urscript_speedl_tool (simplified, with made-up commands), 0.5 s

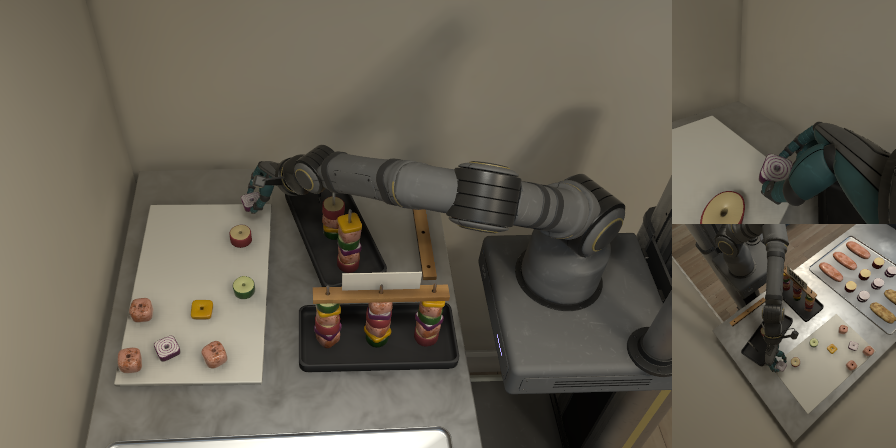R -145 995 944, -49 87 -11, -21 0 98, 20, tips 13 16 104, 13 61 105, 5 37 58. Base. Camera 1055, 1 75 66, 100 -1 0

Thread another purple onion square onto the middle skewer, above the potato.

speedl(in_tool([-0.050, -0.064, -0.205, -0.24, 0.01, 0.42]), a=5)
rq_move(240)
set_thumb([0.000, 0.012, -0.002])
set_index([0.001, -0.008, -0.002])
set_middle([0.000, 0.000, -0.006])
set_base([0.000, 0.000, 0.000])
